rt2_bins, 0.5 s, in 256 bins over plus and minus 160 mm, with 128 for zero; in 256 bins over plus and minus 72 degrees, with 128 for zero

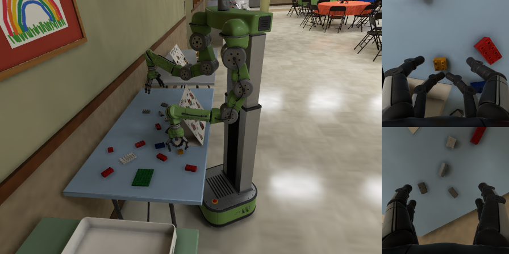R 359 -487 992, 0 0 -100, 90 43 0, 126, tips 18 -74 147, 18 74 147, -18 74 147, -18 -74 147. L 372 72 815, 0 0 -100, 96 -28 0, 82, tips 18 49 146, 18 -49 147, -18 -8 147, -18 8 147. Base. Camera 649 1161 1680, -27 -80 -54, -93 36 -6

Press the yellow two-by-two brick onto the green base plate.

0 128 128 128 128 128 128 0 128 128 128 128 128 128 128 128 128 128 128 128 129 124 127 128 128 201 90 128 128 128 128 128 128 128 128 128 128 128 128 128 128 128
